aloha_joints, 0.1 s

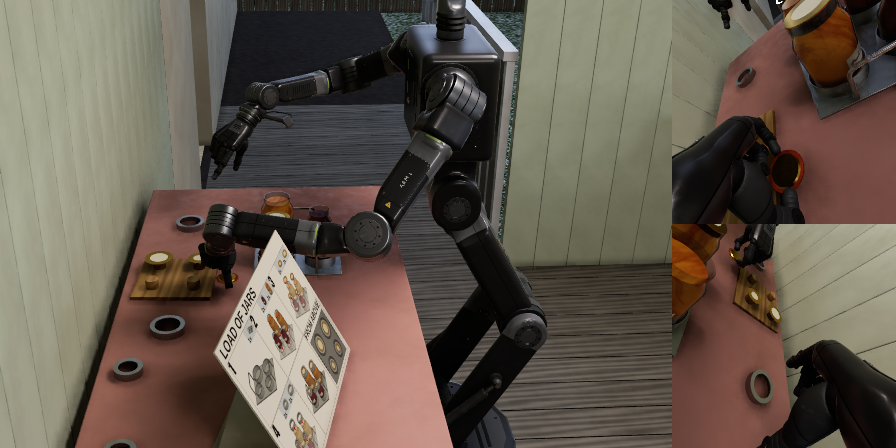R joints 45 52 -54 98 74 -42 -36, 523 -199 133, 34 2 -94, 43 89 17, 70, tips 15 -12 123, 15 102 125, 6 43 79, -10 40 66, -22 39 59. L joints 35 26 -26 69 71 -79 -69, 502 195 32, 0 -3 -100, -19 98 -3, 27, tips 17 -18 107, 17 -76 107, 6 -45 64, -10 -41 57, -22 -42 52. Torso joints 392. Base. Camera 354 1930 1026, -5 -90 -44, -100 5 1
[0.614, 0.457, -0.460, 1.207, 1.241, -1.379, -1.201, 0.28, 0.017, -0.018, 0.107, 0.017, -0.076, 0.107, 0.006, -0.045, 0.064, -0.010, -0.041, 0.057, -0.022, -0.042, 0.052, 0.781, 0.901, -0.949, 1.704, 1.284, -0.734, -0.623, 0.73, 0.015, -0.012, 0.123, 0.015, 0.102, 0.125, 0.006, 0.043, 0.079, -0.010, 0.040, 0.066, -0.022, 0.039, 0.059, 0.392, 0.000, 0.000, 0.000]

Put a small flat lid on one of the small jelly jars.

[0.614, 0.457, -0.460, 1.207, 1.241, -1.379, -1.201, 0.12, 0.016, -0.022, 0.106, 0.017, -0.072, 0.106, 0.006, -0.045, 0.064, -0.011, -0.042, 0.057, -0.021, -0.041, 0.052, 0.781, 0.901, -0.949, 1.704, 1.284, -0.735, -0.623, 0.73, 0.015, -0.013, 0.123, 0.015, 0.106, 0.124, 0.006, 0.043, 0.075, -0.010, 0.040, 0.066, -0.021, 0.039, 0.060, 0.392, 0.000, 0.000, 0.000]
